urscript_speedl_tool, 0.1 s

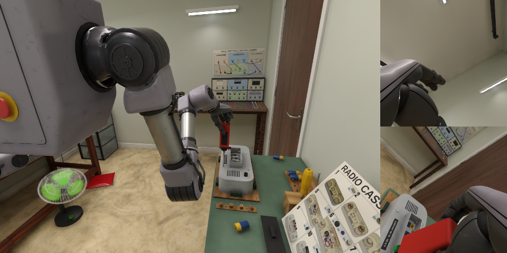R 138 313 784, 35 94 2, 41 -17 90, 36, tips 10 19 124, 22 68 124, 5 72 124, -12 43 56, -28 40 51. L -544 209 722, 28 16 95, 2 98 -18, 96, tips 15 12 123, 26 -105 124, 5 -106 125, -16 -106 122, -40 -102 103. Base. Camera 590, -1 35 94, 100 4 0

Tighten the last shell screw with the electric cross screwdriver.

speedl(in_tool([-0.007, 0.004, -0.021, -0.03, 0.00, -0.13]), a=5) # right
rq_move(199) # right
set_thumb([0.000, 0.000, 0.000]) # right
set_index([0.000, 0.000, 0.000]) # right
set_middle([0.000, 0.000, 0.000]) # right
set_ring([0.000, 0.000, 0.000]) # right
set_little([0.000, 0.000, 0.000]) # right
speedl(in_tool([0.000, 0.000, 0.000, 0.00, 0.00, 0.00]), a=5) # left
rq_move(0) # left
set_thumb([0.000, 0.000, 0.000]) # left
set_index([0.000, 0.000, 0.000]) # left
set_middle([0.000, 0.000, 0.000]) # left
set_ring([0.000, 0.000, 0.000]) # left
set_little([0.000, 0.000, 0.000]) # left
set_base([0.000, 0.000, 0.00])
